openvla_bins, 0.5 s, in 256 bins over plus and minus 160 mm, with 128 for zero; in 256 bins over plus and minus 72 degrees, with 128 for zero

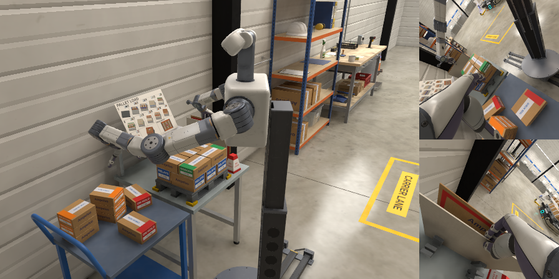R -26 -116 2470, 1 91 41, 58 -34 74, 0, tips 14 40 123, 22 52 125, 4 52 124, -10 40 61, -20 39 55. L -404 110 1637, -8 87 49, -79 24 -56, 96, tips 15 28 114, 21 -121 114, 4 -122 115, -13 -122 112, -28 -118 91. Base. Camera 1202, -1 -91 -41

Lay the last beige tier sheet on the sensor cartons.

128 115 122 128 128 128 0 128 128 128 128 127 128 128 128 128 128 129 125 127 129 126 128 128 128 128 128 128 255 128 128 128 128 128 128 128 128 128 128 128 128 128 128 128 128 128 128
